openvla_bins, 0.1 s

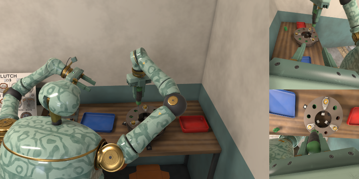R 20 27 1272, -1 83 56, 94 -19 30, 29. L -224 -18 1305, 87 50 4, -27 53 -81, 52. Base. Camera 991, 2 -84 -55

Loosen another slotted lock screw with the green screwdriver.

128 128 128 128 161 150 44 128 128 128 128 128 128 121 128 128 128
